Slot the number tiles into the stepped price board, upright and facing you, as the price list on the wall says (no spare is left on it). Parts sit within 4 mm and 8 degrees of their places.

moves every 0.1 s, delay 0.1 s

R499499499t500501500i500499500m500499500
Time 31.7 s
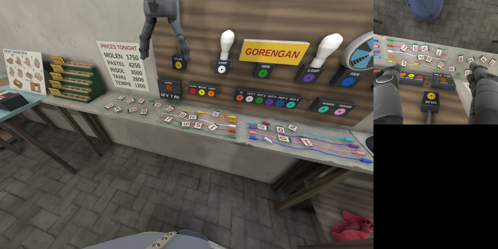C544 R475534387500600500402500519152t500408677i515590678m485590678e555443306 E511543

Rt500509500i500491500m500491500
R499500499t500512500i500488500m500488500
Rt500511499i500489499m500489499
Rt500508499i500490499m500490499
Rt500507500i500489500m500489500
Rt500506500i500488500m500488500
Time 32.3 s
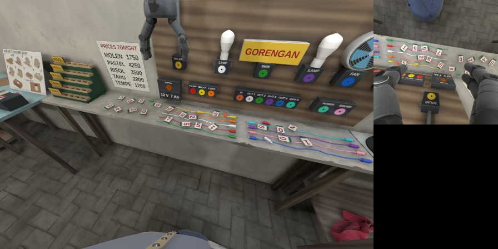C544 R475535387500600500402500519131t500422676i515576678m485576678e556443306 E511543

Rt500506500i500488500m500488500
Rt500507500i500488500m500488500
Rt500508500i500488500m500488500
R498499498t500508500i500488500m500488500
Rt500509500i500488500m500488500
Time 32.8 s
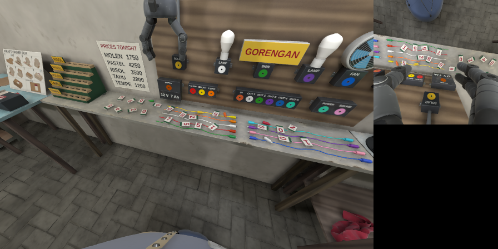C544 R475535387500600500402500519103t500432677i515558678m485558678e556443306 E511543

Rt500509500i500488500m500488500
Rt500510500i500488500m500488500
Rt500510500i500488500m500488500
Rt500510500i500488500m500488500
Rt500511500i500495500m500495500 B500502500
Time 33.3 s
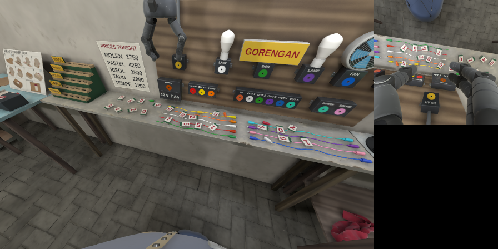C544 R475535387500600500402500519071t500446677i515540678m485540678e556443306 E511543

Rt500512500i500495500m500495500 B501506500
Rt500512500 B501511499
R497499500t500501500i500498500m500498500 B502516499
Rt500508498i500492498m500492498 B502521498
Rt500505500i500499500m500499500 B503526498
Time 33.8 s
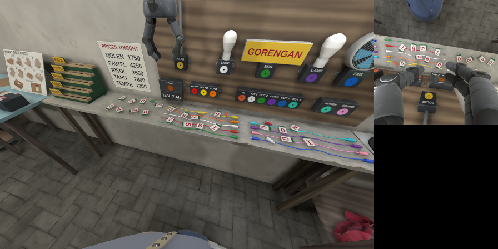C544 R475534387500600500402500519048t500462677i515532678m485532678e555443306 E511543

Rt500510498i500494499m500494499 B504531498
Rt500500501i500504501m500504501 B504536498
Rt500500501 B505540497
B505544497
Ri500502500m500502500 B505548497
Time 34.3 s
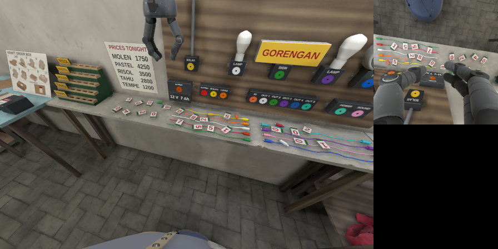C544 R475534387500600500402500519041t500467676i515530678m485530678e555443306 E511543

B506552497
B507556496
B507560496
B507562496
B507565496
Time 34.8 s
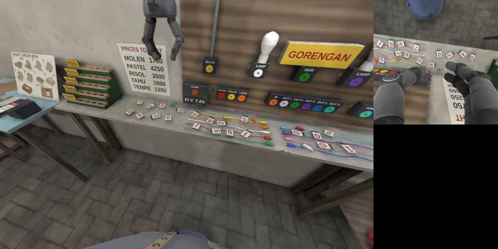C544 R475534387500600500402500519042t500467677i515532678m485532678e555443306 E511543

B508568496
B508570495
B509571495
B509573495
B509574495
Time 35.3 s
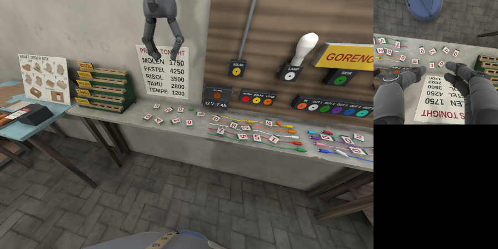C544 R475534387500600500402500519043t500467677i515532678m485532678e555443306 E511543

B509575495
B509576495
B509576495
B508575495
B508575495
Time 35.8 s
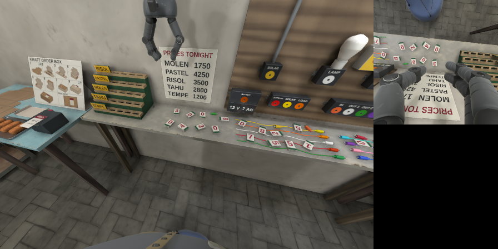C544 R475534387500600500402500519043t500467677i515532678m485532678e556443306 E511543

B509574495
B509573496
B508571496
B508569495
B508567495
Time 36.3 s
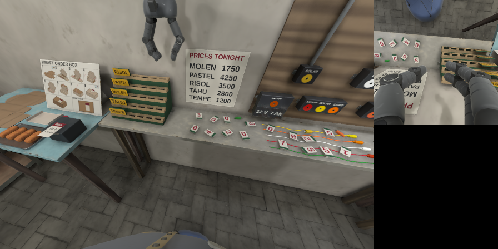C544 R475535387500600500402500519043t500467677i515532678m485532678e556443305 E511543

B508565496
B507562496
B507558496
B506555496
B506552497
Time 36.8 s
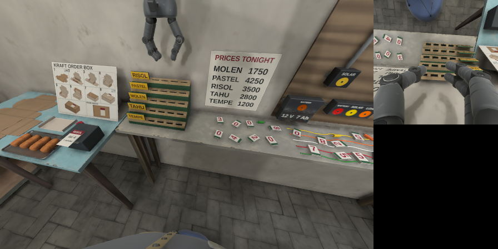C544 R475534387500600500402500519043t500467677i515532678m485532678e556443305 E511543

B505547497
B505543497
B505539497
B504535498
B503530498
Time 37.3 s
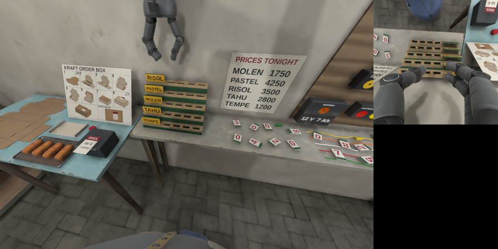C544 R475534387500600500402500519043t500467677i515532678m485532678e556443306 E511543

B503525498
B503520499
B502515499
B501509499
B500504500
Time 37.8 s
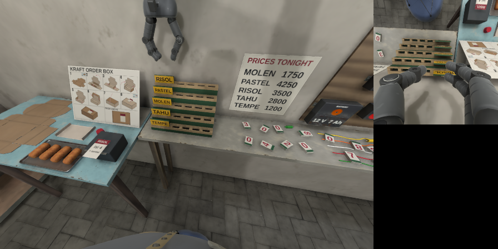C544 R475534387500600500402500519043t500467677i515532678m485532678e556443305 E511543

hold
hold
hold
hold
hold
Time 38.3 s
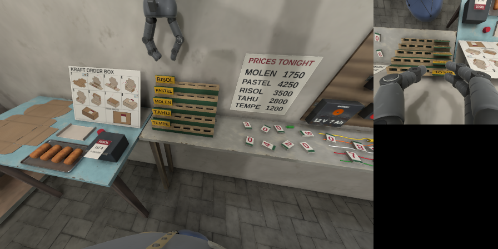C544 R475534387500600500402500519043t500467677i515532678m485532678e555443306 E511543

hold
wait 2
Re501499505
hold
R499500499e502497506
Re503497507
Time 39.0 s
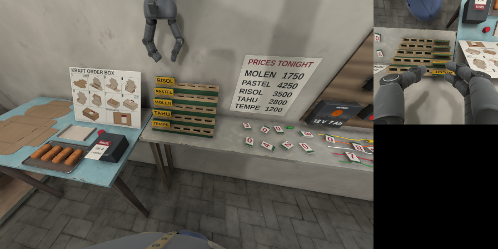C544 R475536387500600500402500519043t500467677i515532678m485532678e556444306 E511543

Re503495507
Re503496507
Re503495508
Re504494508
Re504494509
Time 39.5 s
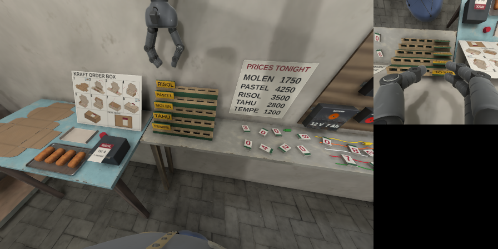C544 R475542387500600500402500519043t500467677i515532678m485532678e558447309 E511543

Re504494510
Re504493510
Re504492510
Re504492510
Re504492511
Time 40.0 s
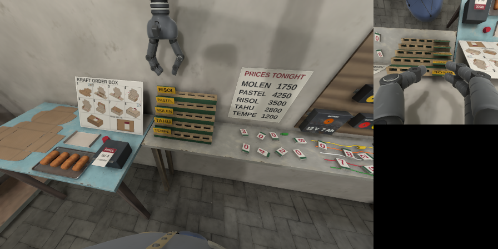C544 R475550387500600500402500519043t500467677i515532678m485532678e560450313 E511543

Re504492511
Re504491511
Re504491511
Re504491511
Re503491511
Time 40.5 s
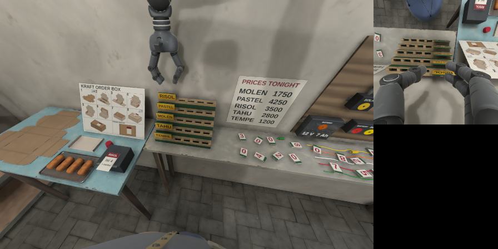C544 R475560387500600500402500519043t500467677i515532678m485532678e563455318 E511543

Re503491511
Re503491511
Re502491511
Re502491511
Re502492511
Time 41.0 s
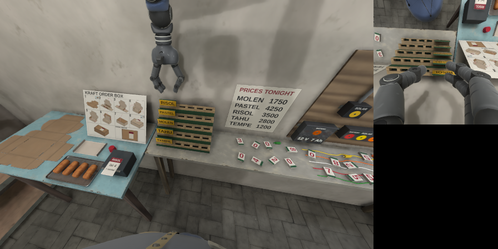C544 R475571387500600500402500519043t500467677i515532678m485532678e564460322 E511543

Re502492511
Re501492511
Re501491510
Re501491510
Re501492510
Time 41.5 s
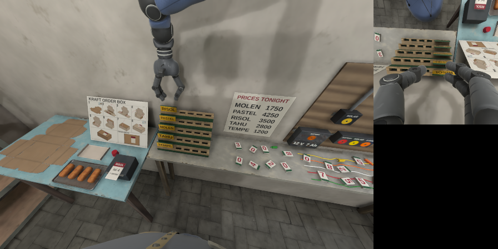C544 R475582386500600500402500519043t500467677i515532678m485532678e565466327 E511543

Re501492510
Re500492510
Re500492510
Re500492510
Re500492510
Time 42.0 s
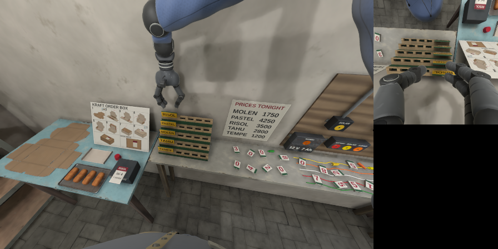C544 R475593386500600500402500519043t500467677i515532678m485532678e565471332 E511543

Re500492510
Re500492510
Re499492510
Re499492510
Re499492510
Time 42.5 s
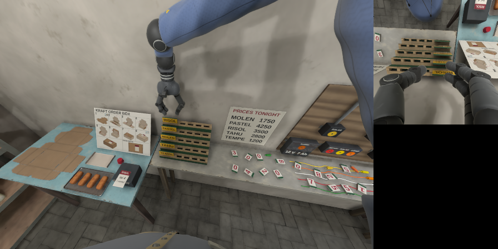C544 R475605386500600500402500519043t500467677i515532678m485532678e565478336 E511543

Re499492509
Re499493509
Re498493509
R499498499e498492509
Re498493508
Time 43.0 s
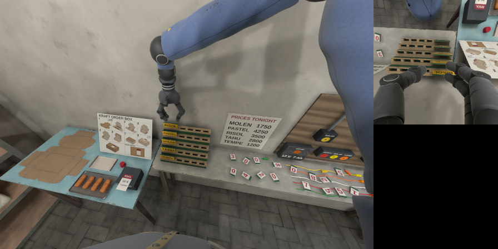C544 R475617386500600500402500519043t500467677i515532678m485532678e564484340 E511543

Re498495507
Re499496506
Re499496506
Re499496506
Re499497506
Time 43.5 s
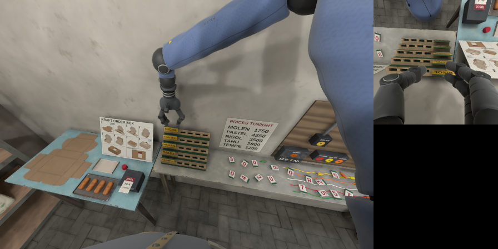C544 R475626386500600500402500519043t500467677i515532678m485532678e564489343 E511543

Re499497505
Re499498504
Re499499504
Re499499504
hold
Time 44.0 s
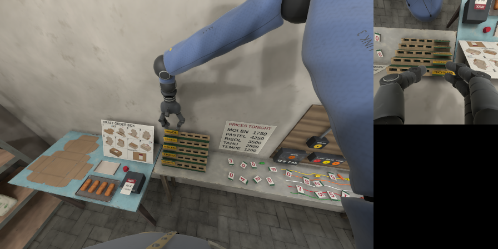C544 R475632386500600500402500519043t500467677i515532678m485532678e563493345 E511543

R499498499e499499503
hold
hold
hold
hold
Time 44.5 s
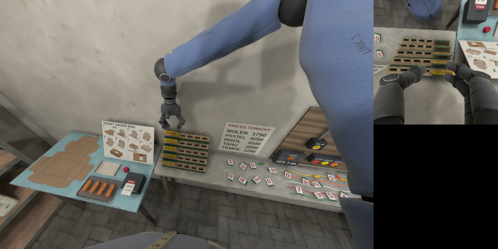C544 R475634386500600500402500519043t500467677i515532678m485532678e563494346 E511543

hold
E499500
E483503
E455509
E422515
E400519
E397519
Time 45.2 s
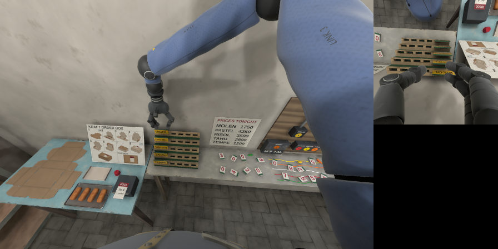C545 R452633381500600500400500504043t500467677i515532678m485532678e544493355 E503544

E415516
hold
hold
hold
hold
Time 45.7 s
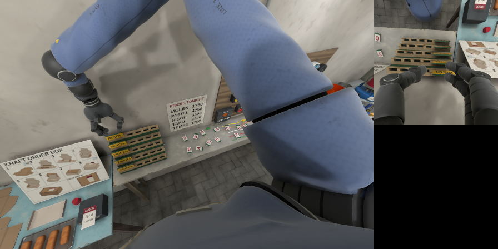C550 R396632352500600500406500465043t500467677i515532678m485532678e491492364 E480549

hold
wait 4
R501500499
R504501501
R506501503500499501500e508507509
R508502505e511509512
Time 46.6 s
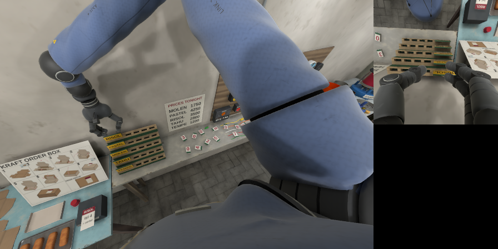C550 R396632352500600500407500464043t500467677i515532678m485532678e491492365 E479549

R510504505e512511512
R512505506499499501500e514512512
R513505507e518512514
R515505508500499501500e520514515
R518507509500499501500e522517516
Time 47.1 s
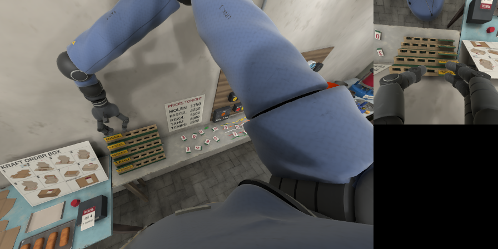C550 R402635356498600499407497462043t500467677i515532678m485532678e498497371 E479549

R520508510500499502500e525518517
R522509510500499502500e527519517
R523511511500499501500e528521517
R525511511500498501500e530523517
R527511511500498501500e534523517
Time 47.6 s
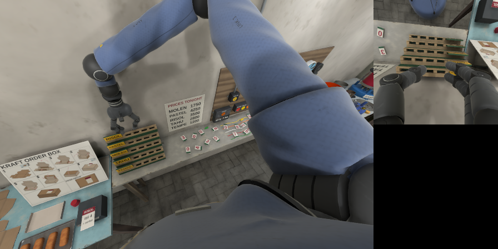C550 R413641362495600498408494460043t500467677i515532678m485532678e512506379 E479549

R529513511500499501500e536524516
R531514510501499501500e538526515
R532514510501498501500e538526513
R533514510501498501500e538526511
R534515510501498501500e541527510
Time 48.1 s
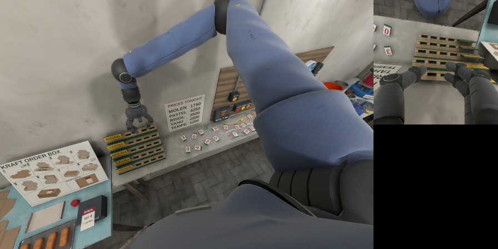C550 R430648369492600499410492457043t500467677i515532678m485532678e531518387 E479549

R536516508e541528508
R537516508501499500500e540528506
R537515507502498500500e541526504
R537515506502498500500e541526502
R537515504502498500500e543528501
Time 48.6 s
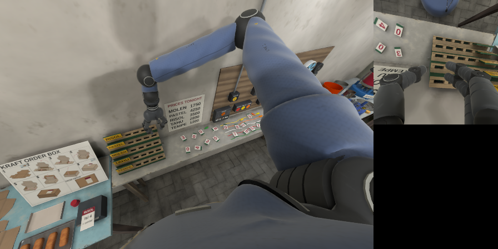C550 R449657374491600501411492454043t500467677i515532678m485532678e553531391 E479549

R537514504e542525499
R537514503502499499500e538523497
R536514502502499499500e537524495
R535512500502498499500e538521494
R534510500502498499500e535518493
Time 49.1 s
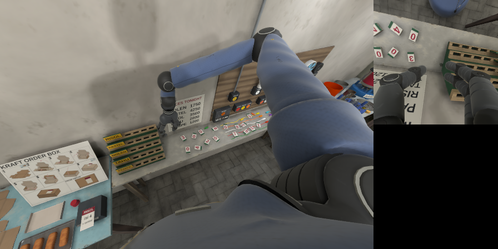C550 R469665377491600503413493452043t500467677i515532678m485532678e574544390 E479549

R532510499502499499500e534519492
R530511499502499499500e530519492
R528509498502499498500
R526506498501499498500e526511492
R524507498501499499500
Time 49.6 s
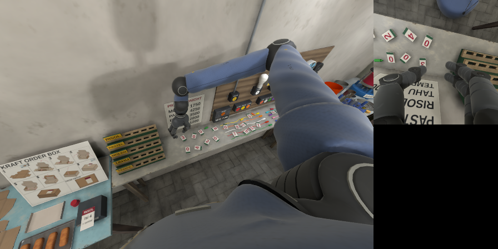C550 R486671377493600506414497450043t500467677i515532678m485532678e591552386 E479549

R521506498501499499500e523513491
R518504498502499499500e519511492
R514503497e515508493
R512502497501499499500e513506494
R508501498
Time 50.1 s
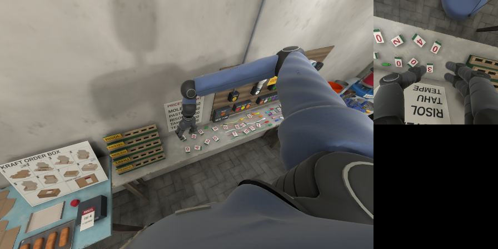C550 R496674376494599508415499448043t500467677i515532678m485532678e601557383 E479549

R506501498
hold
hold
hold
R498503502
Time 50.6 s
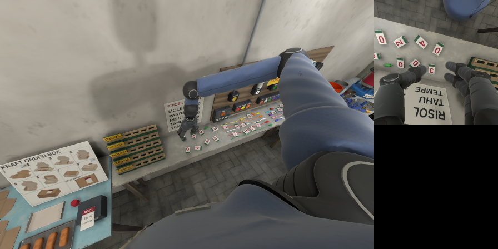C550 R498675376494599508415499447043t500467677i515532678m485532678e604558382 E479549

R497509506
R495518511
R492525517
R490532522
R489537525501500500500
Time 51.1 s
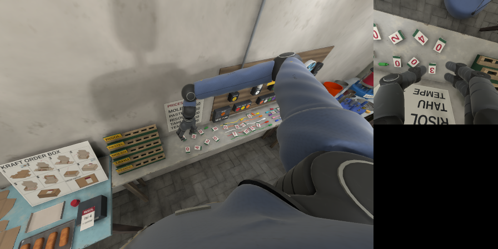C550 R496684383495600508415499447043t500467677i515532678m485532678e601563382 E479549

R488539527e483519504
R488538527e483517504
R489533524501500500500e484518503
R491529520
R493519515
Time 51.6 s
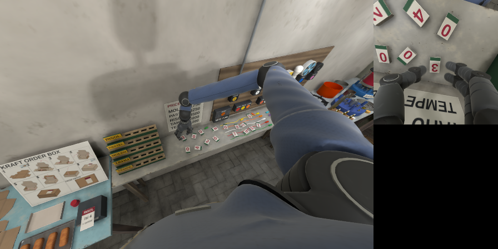C550 R490704397496600508415500447043t500467677i515532678m485532678e592573385 E479549

R496511509
R497503504
hold
hold
R499499498
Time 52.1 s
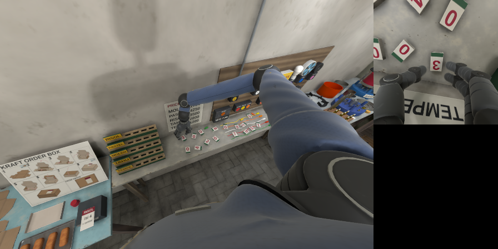C550 R489709401495600509415500447043t500467677i515532678m485532678e589576385 E479549

hold
hold
hold
R500502499
R500506499500501500500
R499509498
